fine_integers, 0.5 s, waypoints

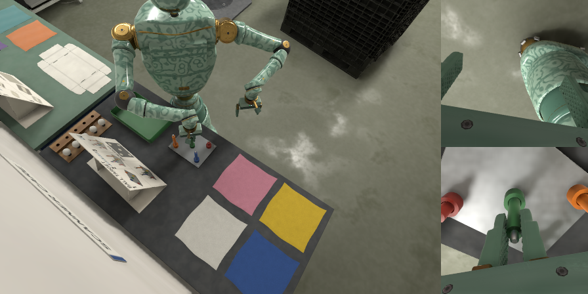R 444 5 90, -1 -1 -100, 1 -100 1, 15. L 322 340 100, 0 0 -100, 0 -100 0, 110. Base. Camera 1107 8 1227, -46 11 -88, 16 99 4
44417,547,8989,31357,164,-169,1472,32182,34016,10024,-31410,5,10,11000,0,0,0

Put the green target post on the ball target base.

44347,529,7862,31361,167,-151,3,32175,34000,10033,-31408,5,8,11000,2,2,2
